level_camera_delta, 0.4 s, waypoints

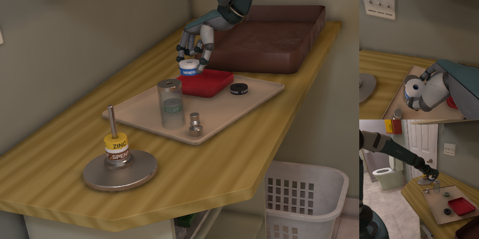R -14 407 1168, -34 88 -34, -71 0 71, 26, tips 15 18 124, 16 73 125, 6 45 63. Base. Camera 565, -4 42 91, 100 10 0

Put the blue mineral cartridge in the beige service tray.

R530584536500509500485t501516497i502485497m500500501 B500500500
